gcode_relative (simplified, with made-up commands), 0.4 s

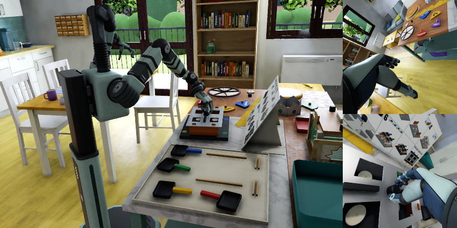R 532 -200 955, 0 0 -100, 20 -98 0, 30, tips 14 15 105, 20 57 105, 5 58 105, -8 37 46. L 346 424 1200, 0 0 -100, -100 0 0, 81, tips 13 10 103, 18 -89 104, 3 -89 105, -11 -90 102. Base. Camera -368 -1379 1518, 46 81 -36, 86 -51 -5

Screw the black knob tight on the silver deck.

T1 G91 G1 X1.4 Y-0.5 Z-0.1 A-0.2 B0.0 C29.5 S35.5
T1 M100 (thumb) -1.0 -2.7 0.0
T1 M100 (index) 0.0 3.1 0.1
T1 M100 (middle) 0.0 2.6 0.0
T1 M100 (ring) 0.0 -2.4 7.4
